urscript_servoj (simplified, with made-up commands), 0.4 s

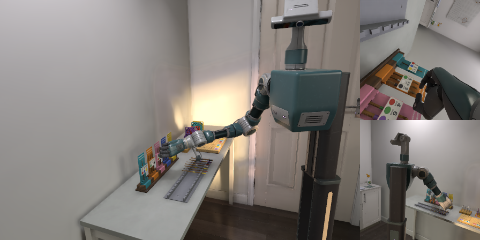R joints 4 40 -21 101 -6 -14 -33, 609 -251 150, 88 -40 -26, 42 90 4, 5, tips 18 31 106, 19 58 108, 6 43 69, -10 41 62, -21 40 56. Torso joints 792. Base. Camera 523 851 625, -3 -96 -26, -100 4 -5
servoj([0.0660, 0.7066, -0.3591, 1.7707, -0.1029, -0.2420, -0.5839])
rq_move(242)
set_thumb([0.018, 0.031, 0.106])
set_index([0.019, 0.058, 0.108])
set_middle([0.006, 0.043, 0.069])
set_ring([-0.010, 0.041, 0.062])
set_little([-0.021, 0.040, 0.056])
set_torso([0.792])
set_base([0.000, 0.000, 0.0000])

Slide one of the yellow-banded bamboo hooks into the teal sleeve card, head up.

servoj([0.2566, 1.0119, -0.6395, 1.9168, 0.5420, -0.6544, -0.5280])
rq_move(232)
set_thumb([0.018, 0.030, 0.106])
set_index([0.018, 0.063, 0.108])
set_middle([0.006, 0.043, 0.073])
set_ring([-0.010, 0.041, 0.065])
set_little([-0.021, 0.039, 0.059])
